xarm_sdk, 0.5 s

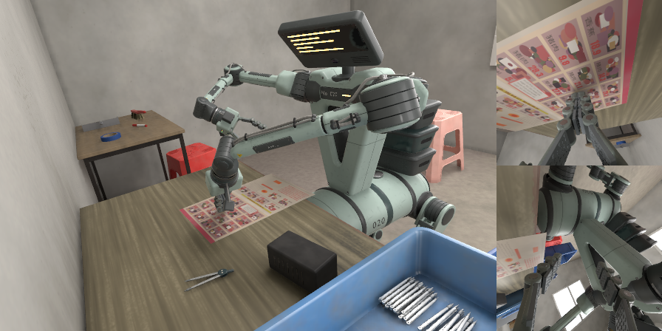R 317 -171 118, -62 59 -52, -75 -25 61, 67. L 572 7 21, -5 -56 -83, 100 -10 0, 0. Camera 826 748 454, -40 -83 -38, -87 48 -13
right.set_servo_cartesian([316.5, -171.0, 117.9, 130.4, 37.1, -106.7])
right.set_gripper_position(488)
left.set_servo_cartesian([571.5, 6.7, 21.1, 179.7, 34.1, 84.3])
left.set_gripper_position(0)

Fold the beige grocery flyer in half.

right.set_servo_cartesian([301.0, -165.1, 69.8, 110.7, 25.0, -142.8])
right.set_gripper_position(418)
left.set_servo_cartesian([536.5, 6.2, 19.2, 180.3, 34.0, 84.1])
left.set_gripper_position(103)
